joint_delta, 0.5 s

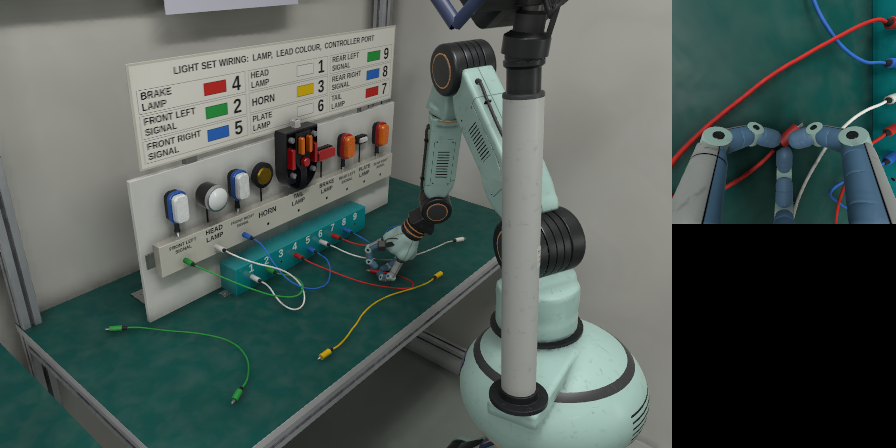R joints 31 33 131 -68 -31 78, 394 -142 5, 48 19 -86, 71 -65 26, 11, tips 0 -13 132, 12 7 130, -12 7 132. Torso joints 254. Base. Camera -292 937 774, 54 -71 -44, -79 -62 2

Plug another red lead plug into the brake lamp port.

R503457508439512568489t500503498i497497499m504497497
